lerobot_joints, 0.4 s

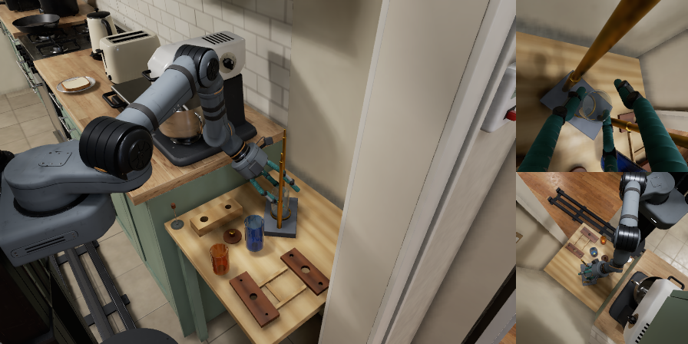R joints 26 -63 72 99 93 -47 91, 649 33 112, 56 -38 -73, 60 -43 68, 67. Torso joints 882. Base. Camera 184 -699 890, 35 70 -62, 89 -46 -1
{"j1.pos": 26.1, "j2.pos": -63.4, "j3.pos": 72.0, "j4.pos": 99.2, "j5.pos": 93.4, "j6.pos": -47.3, "j7.pos": 90.6, "grip.pos": 52, "t1.pos": 881.7, "forward.pos": 0.0, "left.pos": 0.0, "turn_left.pos": 0.0}

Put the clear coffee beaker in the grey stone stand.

{"j1.pos": 26.3, "j2.pos": -63.1, "j3.pos": 74.3, "j4.pos": 97.3, "j5.pos": 92.2, "j6.pos": -47.4, "j7.pos": 91.4, "grip.pos": 46, "t1.pos": 881.8, "forward.pos": 0.0, "left.pos": 0.2, "turn_left.pos": 0.0}
